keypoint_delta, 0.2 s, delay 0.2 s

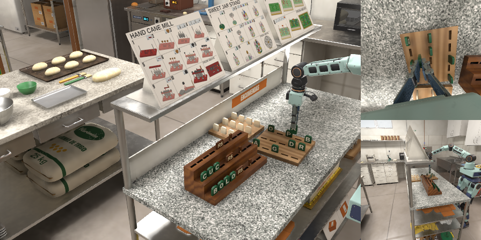R 526 919 1620, 0 100 0, -49 0 -87, 8. Base. Camera 1046, -2 48 88, 100 4 0

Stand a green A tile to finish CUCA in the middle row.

R418487443490500496508500505 B500500500
